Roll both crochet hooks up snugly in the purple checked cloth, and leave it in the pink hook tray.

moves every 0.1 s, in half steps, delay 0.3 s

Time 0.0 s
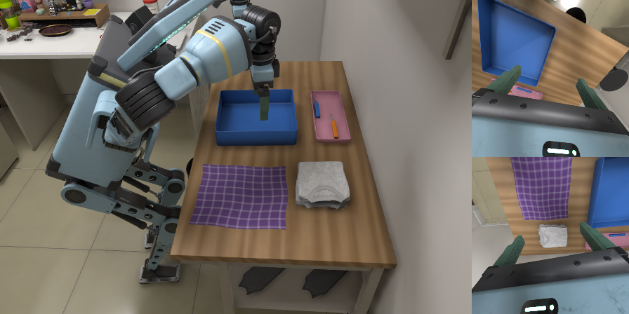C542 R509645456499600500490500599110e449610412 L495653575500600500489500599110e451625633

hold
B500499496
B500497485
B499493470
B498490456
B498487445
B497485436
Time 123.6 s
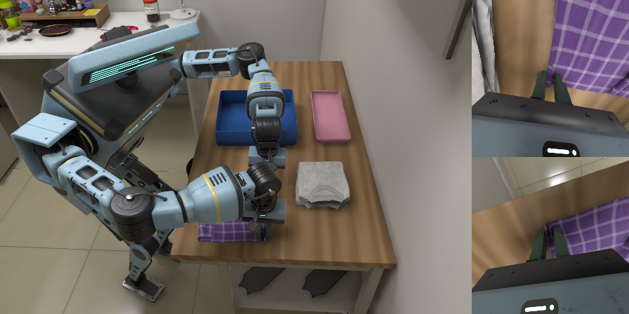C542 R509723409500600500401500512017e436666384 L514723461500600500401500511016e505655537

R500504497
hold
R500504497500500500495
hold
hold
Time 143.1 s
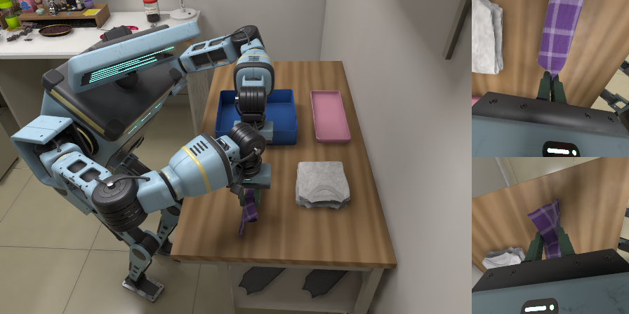C542 R498700417500600500400500508029e431653380 L503700461500600500400500508005e502641539

R451550502e468518472 L450550504
R451550502 L450548504
R454546503 L452544504
R461538502 L461538502
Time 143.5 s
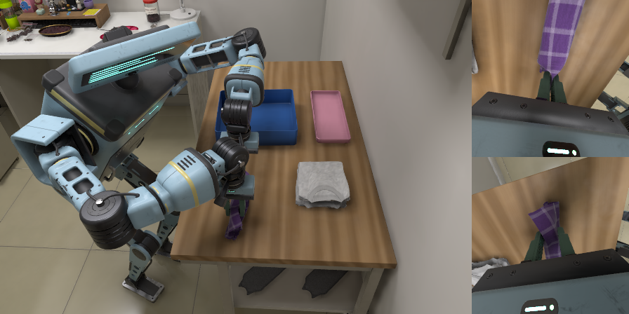C542 R488710418500600500400500508029e425659373 L492710462500600500400500508005e503643538

R473528501500500500521 L471526502500500500539
R486514501 L484514502
hold
hold
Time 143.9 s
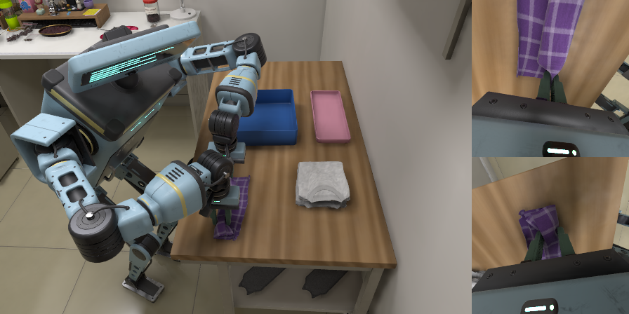C542 R478720418500600500400500508029e420663369 L482720463500600500400500508005e503647536

hold
hold
R500496500 L502496499
R500478500 L502480499
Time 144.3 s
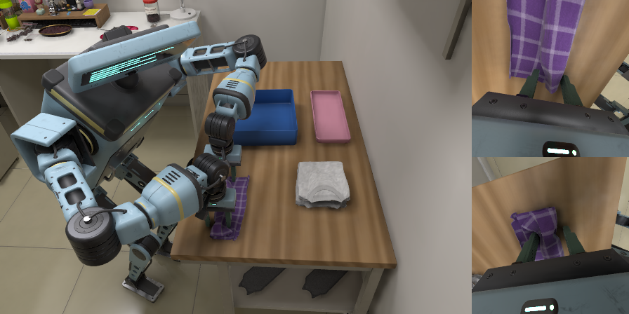C542 R476722419500600500400500508050e418664368 L480722463500600500400500508044e503647535

R504460499 L503462500
R518456491 L516456501
R535462480500500500482 L536462497500500500488
R554478468e518484514 L558476496
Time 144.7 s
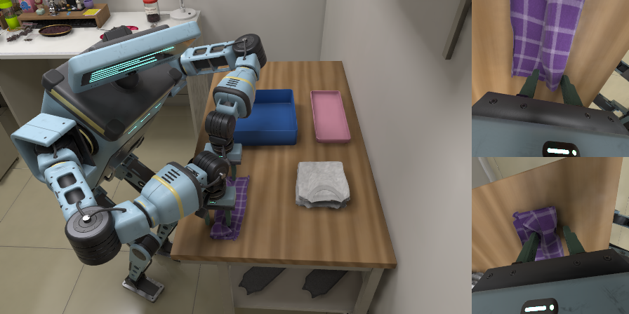C542 R476719419500600500400500508050e418663368 L480719463500600500400500508044e503646535

R565492462 L569490494e503502513
R560496466 L562498495
R544498476 L548498496
R522500486 L524500499
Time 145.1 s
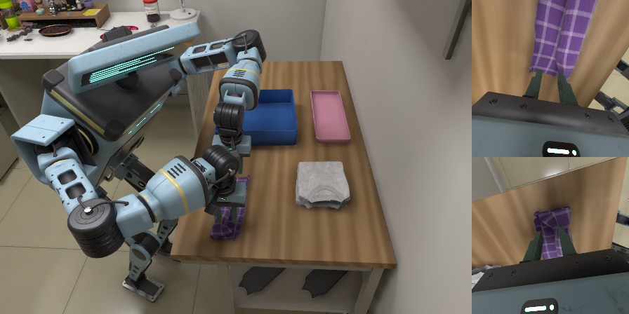C542 R485712413500600500400500508032e421659370 L489712463500600500400500508032e503644538

R506500495
hold
hold
R492512522500506500500 L498520494500502500500
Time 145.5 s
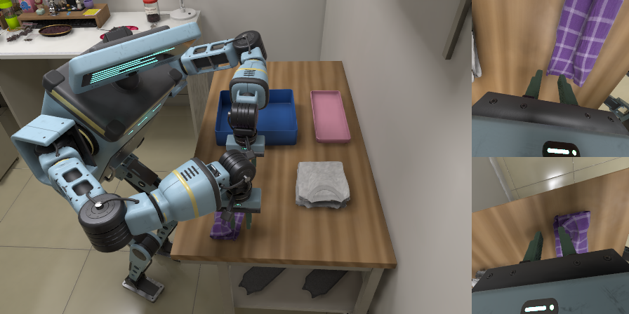C542 R493712409500600500400500508032e425659373 L498712462500600500400500508032e503645538

R485526539500510500500 L494540489
R489542531500508500500 L494548492
R495550514500506500500 L498542497
R498544504 L499530498
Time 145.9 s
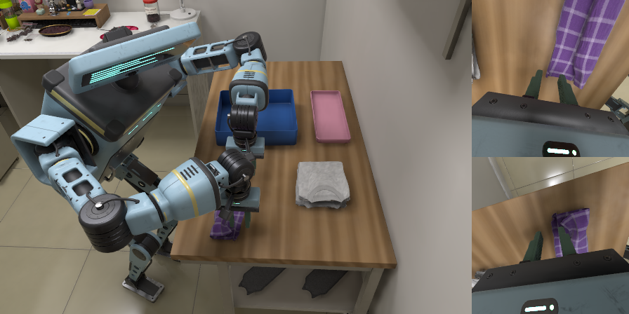C542 R491715413500600500401500512032e426661373 L497716461500600500400500509032e503647537

R500528500 L500520500
R500512500
hold
R500504500500500500491 L500502500500500500491
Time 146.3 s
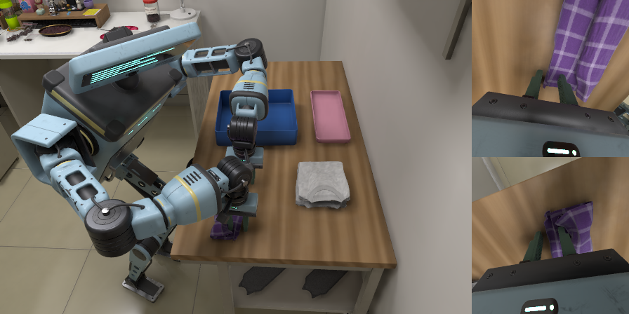C542 R491723415500600500401500514032e426664374 L497722460500600500400500509032e504651536

hold
hold
R502504499
R502504499499500498490 L503502500500500500490
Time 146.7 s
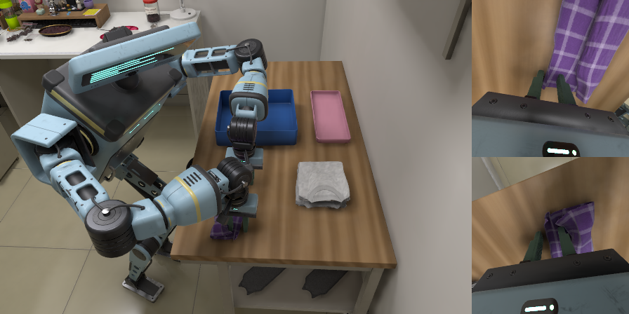C542 R491723415500600500401500514025e426665374 L497723461500600500400500509023e504651536

R502504499499500498490 L503502500500500500490
hold
R502504499500500500500
R502504499500500500495 L501502502500500500495
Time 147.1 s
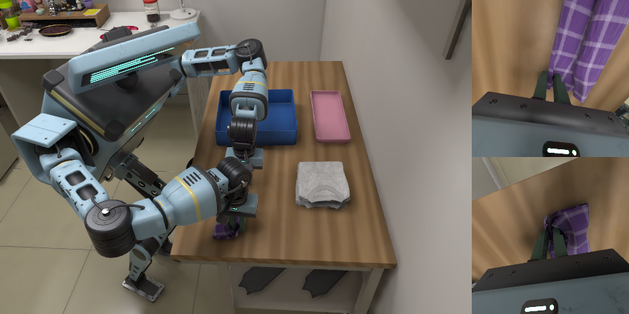C542 R491723415500600500401500514013e426665374 L497723461500600500400500509013e504651536

hold
R500504497
hold
hold
